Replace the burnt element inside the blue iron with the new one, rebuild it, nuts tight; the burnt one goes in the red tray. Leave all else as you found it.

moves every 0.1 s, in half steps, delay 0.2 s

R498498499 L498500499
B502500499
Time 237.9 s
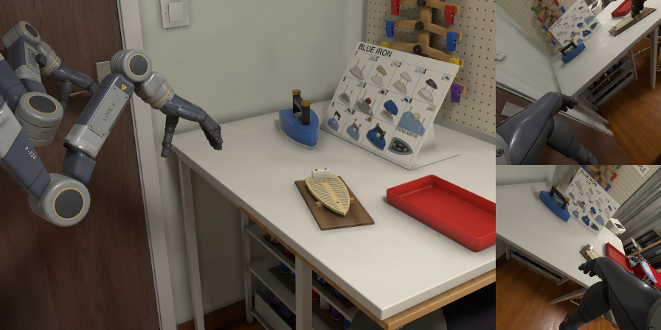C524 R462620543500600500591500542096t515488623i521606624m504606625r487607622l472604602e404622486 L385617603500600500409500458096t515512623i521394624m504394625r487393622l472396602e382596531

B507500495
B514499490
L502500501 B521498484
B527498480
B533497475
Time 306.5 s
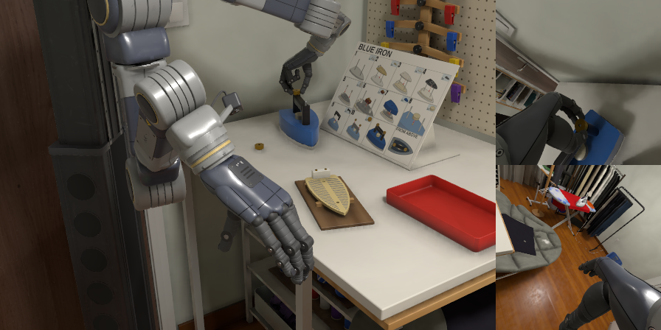C524 R502602403500600500588500452096t515488623i521606624m504606625r487607622l472604602e456603464 L531625665499600500598501479017t515470624i524438625m505437625r490457556l478458551e537556585

L497498497501510498500t500502500i500497500m500497500
L499498497501520498500t500503499i500496499m500496499e506502475
L498498499500536500500i500497500
L498498499500564500500e506512435
L499498497501586498500t500501500i500498500m500498500r500501502l500501501
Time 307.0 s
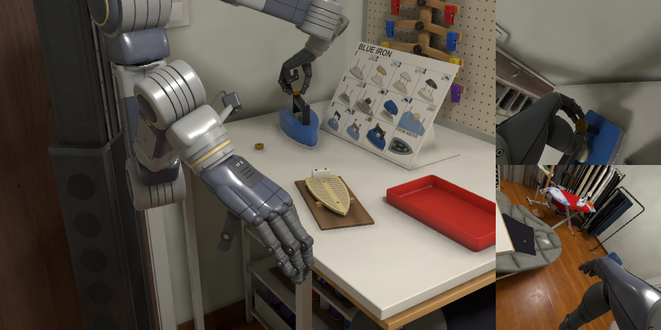C524 R502602403500600500588500452096t515488623i521606624m504606625r487607622l472604602e456603464 L531625665500600499594500467024t515473624i524434625m505434625r490457556l478458551e538556582

L499498497503590499500t500501501m501498501r500502506l501502505e501506429
L498498499502584501500i499499500r500502504l500501504
L498498499500578500500r500503504l500501503
L496498501500574500500r500502504l501502503e494514479
L496498501502572501500i500499500l501502503e476550484
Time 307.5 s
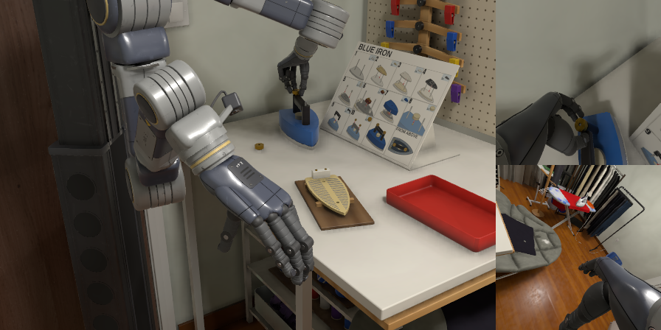C524 R502602402500600500588500452096t515488623i521606624m504606625r487607622l472604602e456603464 L531625665500600499545499411029t515475624i524431625m506431625r490459560l478460555e539558565

L498500499502574501500
L500498500500578500500r500500502l500500502
L499498502500582500500
L500500500501590498500r500499501
L501500498499598497500r500499501l500499501e456550566
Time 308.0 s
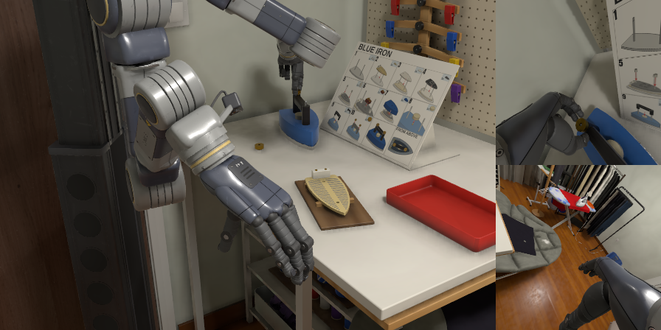C524 R502602402500600500588500452096t515488623i521606624m504606625r487607622l472604602e456603464 L531624665499600500475500403030t515475624i524430625m506431625r490461565l479462558e534568563

L501500498498600499500
L500500500498602499500e467514592
L499502497499602497500
L499500497499602497500e470492597
L496500499498600499500e475476595
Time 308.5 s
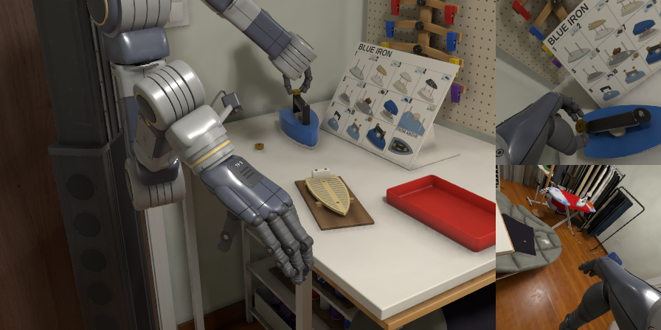C524 R502602403500600500588500452096t515488623i521606624m504606625r487607622l472604602e456603464 L531624665499600501408499462030t515475624i524430625m506431625r490460566l478461560e523579582

L496498499498600499500
L496498499498600499500e468468582
L496498499500590500500
L496496499500554500500
hold
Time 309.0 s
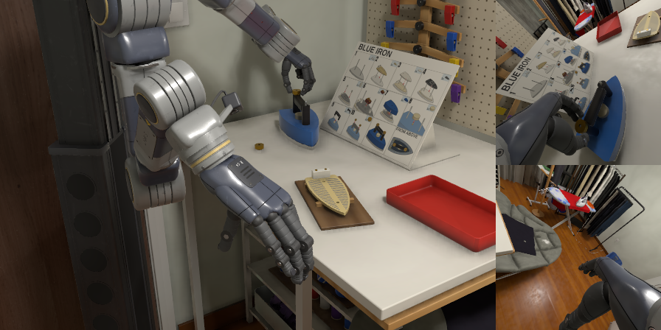C524 R502602403500600500588500452096t515488623i521606624m504606625r487607622l472604602e456603464 L531625665500600500415500553030t515475624i524430625m506431625r490460566l478461560e515574606

hold
hold
hold
L498500499t500495500i500504500m500505500
L498500499500498500500
L498500499500496500500m500505500
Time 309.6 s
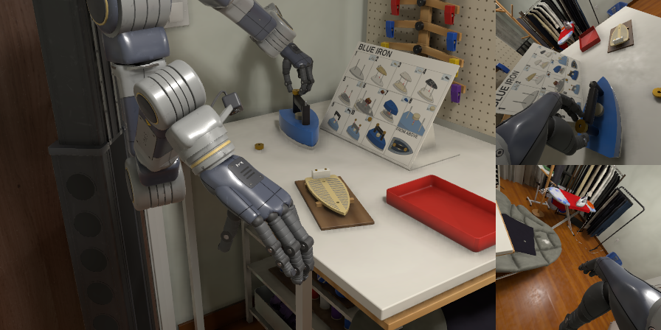C524 R502602403500600500588500452096t515488623i521606624m504606625r487607622l472604602e456603464 L531624665500600500424500566030t515475624i524430625m506431625r490460566l478461560e512571611

L499500497501494498500t500501500i500504500m500506500
L499500497501488498500
L498500499500478500500i500504501m500500499
L498498499500446500500i500504500m500499499
L498498499500414500500t500496500i500501500m500504499e533524435
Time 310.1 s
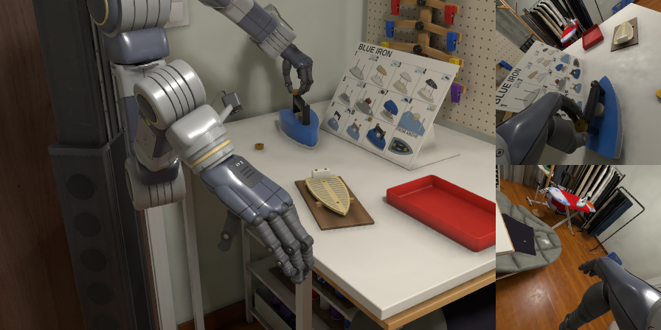C524 R502602403500600500588500452096t515488623i521606624m504606625r487607622l472604602e456603464 L531625665501600500421500561022t515474624i524436625m506437626r490460566l478461560e513572610

L499498497500400500500t501487497i499504498m500508498r500500498l501500498
L499498497500398500500t502480494i498508497m500512496r500500497e536518413
L498498499500398500500t503478493i498510496m499511495l501499497
L498498499500398500500i498511497m499512495r500500497e534502404
L499498497499398502500r500500497l501500497
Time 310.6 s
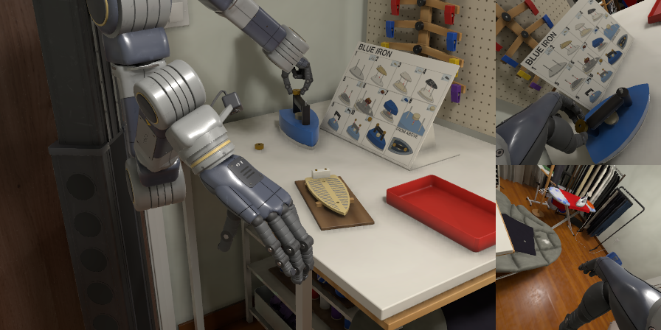C524 R502602403500600500588500452096t515488623i521606624m504606625r487607622l472604602e456603463 L532625665500600500401500489019t514472624i524438625m506438626r490460564l479461558e520578593

L499498497499398502500l500500498e537478409
L498498499500400500500m500512495r500500497l500500498
L499498497500402500500l500500498e544442438
L499498497499412502500
L499500497499426502500i498511496r500499497l500499498
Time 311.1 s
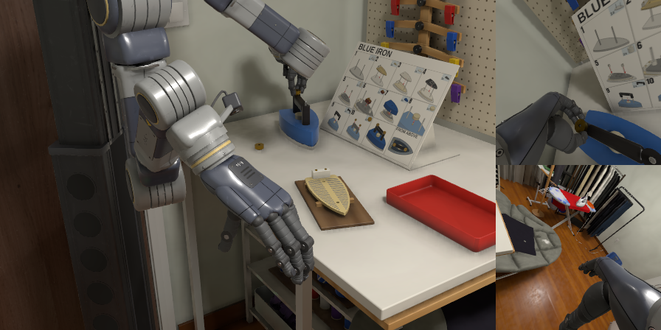C524 R502602403500600500588500452096t515488623i521606624m504606625r487607622l472604602e456603464 L531625665500600500454500411018t514471624i524438626m506439625r490460560l479460555e530574568

L499500497499432502500
L501498496497434501500
L501498498497432501500r499499499l500499499
L503500499497430501500
L501500498499420502500
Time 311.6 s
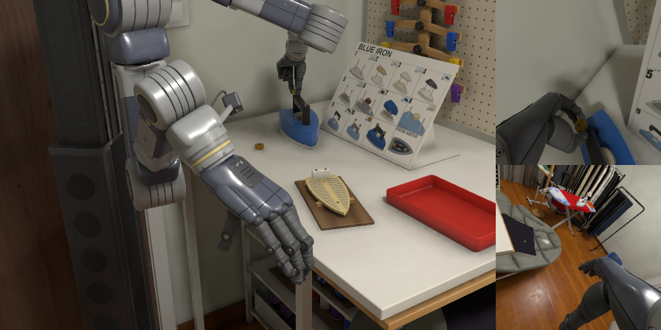C524 R502602403500600500588500452096t515488623i521606624m504606625r487607622l472604602e456603464 L531625665500600500525500403017t515471624i524437625m506439626r490459557l478459552e538559563

L501498498500408500500r500498499e502494561
L501498498498400499500
L500498500497400501500
L500498500497432501500
hold
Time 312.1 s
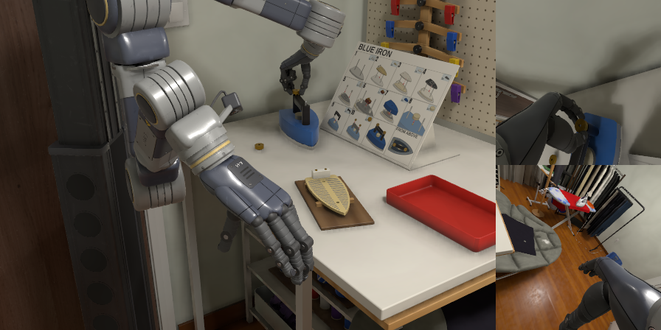C524 R502602403500600500588500452096t515488623i521606624m504606625r487607622l472604602e456603464 L531625665501600500587500451017t515471624i524437625m506439626r490457556l478458551e538559575

L500496500500496500500
hold
L500498500
Lt502483495i499509497m500511495
L500498500498502499500t501493498i499504499m500505498
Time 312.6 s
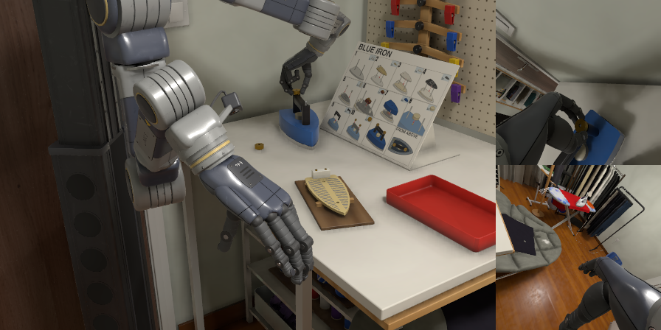C524 R502602403500600500588500452096t515488623i521606624m504606625r487607622l472604602e456603464 L531625665499600500598501480017t514471624i524438625m506439626r490457556l478458551e537557585

L500498500498504499500t500501500i500499500m500499500e503492499
L500498500498506499500t500502500i499498500m500498500
L500498500500508500500t500503500i500497500m500497500
L500496500501518498500t500504500i500496500m500497500
L498496499501532498500i500495500m500493500r500502503l500501501
L498498499500558500500t500502500m500494499r500501503l501503503
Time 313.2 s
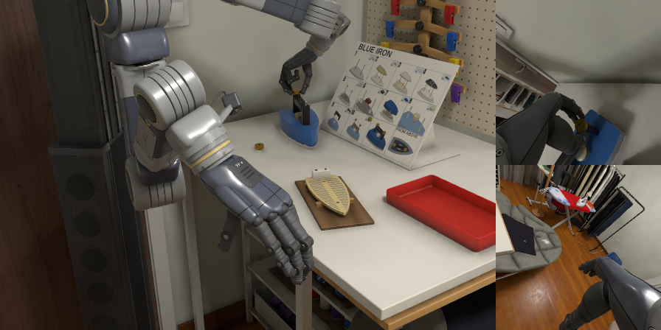C524 R502602403500600500588500452096t515488623i521606624m504606625r487607622l472604602e456603464 L531625665499600500597501476022t515473624i524435626m506436626r490457556l478458551e538556584

L498500499500584500500i500498500m500496499r500502507l501502505e503516423
L496498499500590500500m500500499r500500504
L497498497500584500500m500501500r500501502l500500502e503498444
L496498499500580500500r500500502l500500502
L496498499502578501500e493512475
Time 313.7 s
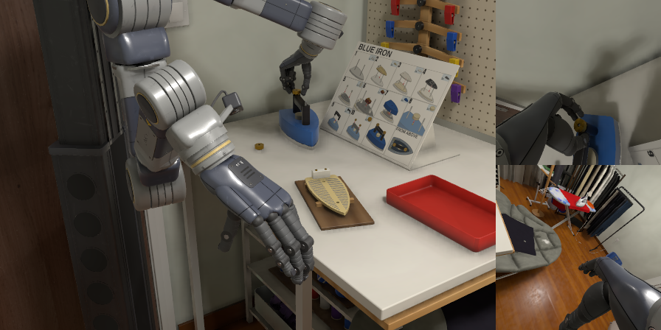C524 R502602403500600500588500452096t515488623i521606624m504606625r487607622l472604602e456603464 L532625665500600499566499425031t515476624i524430626m506429625r490459562l479461556e538560568

L496500501502576501500r500500502e472550481
L497500501500576500500r500500502l500500502e466562496
L500498500500576500500
L500498500501580498500
L500500500499588497500r500501501
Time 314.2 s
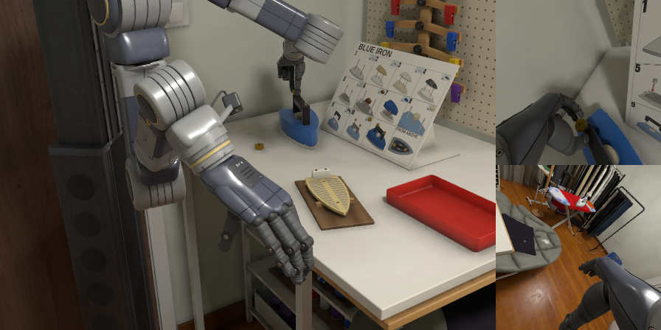C524 R502602403500600500588500452096t515488623i521606624m504606625r487607622l472604602e456603464 L531625665499600500499500400031t514476624i524430626m506430625r490459564l478461558e534567562

L500500500498596499500e460544567
L501500498498602499500
L499500497499602497500e468514590
L499502497499602497500
L501500498499602497500e470490596
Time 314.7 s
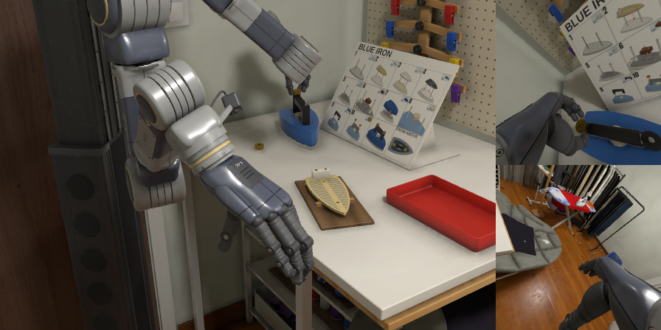C524 R502602403500600500588500452096t515488623i521606624m504606625r487607622l472604602e456603464 L531624665499600500424499435031t514476624i524430626m506430625r490460566l478461559e524580576

L496500499498602499500e475476595
L496498499498600499500
L496498499500600500500e473468582
L496498499500594500500
L496496499500556500500
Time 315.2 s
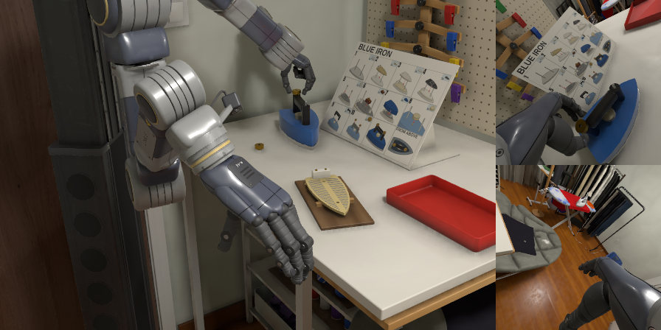C524 R502602403500600500588500452096t515488623i521606624m504606625r487607622l472604602e456603464 L532625665500600500403500526031t514476624i524430626m506430625r490460566l478461559e516576602

L497498497500518500500
hold
hold
hold
hold
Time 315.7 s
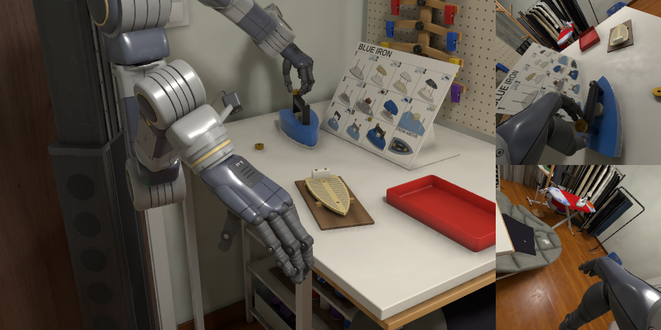C524 R502602403500600500588500452096t515488623i521606624m504606625r487607622l472604602e456603463 L531625665500600500425500566031t514476624i524430626m506430625r490460566l478461559e512572611

Lt501496500i500506500m500505500
L496498499501498498500
L496498499501496498500t500496500i500506500m500505500
L499500497500494500500t500497500i500506500m500505500
L499500497500488500500t500499500i500501500m500505500
L498498499500478500500t500501500m500505500
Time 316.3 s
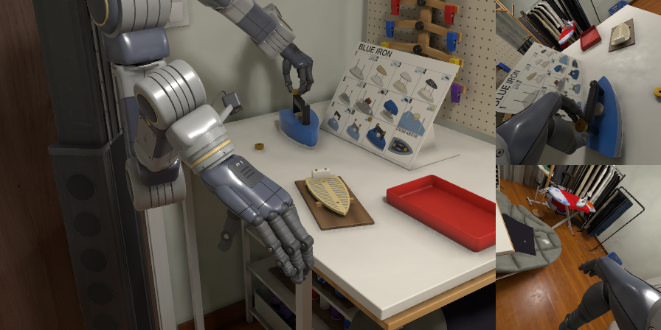C524 R502602403500600500588500452096t515488623i521606624m504606625r487607622l472604602e456603463 L531625665500600500423500564023t515473624i524435626m506435625r490460566l478461559e512572611

L498498499500446500500t501497499i499504499m500501499
L498500499500414500500t502488497i499509497m500505497r500500498l501500499e530524436
L496500499500400500500t502481495i498511497m500507496r500500497l501499497
L496498499500398500500t502479494i498511497m500509496
L496498499500398500500t503479494i498511497m499510496r500500497e533512406
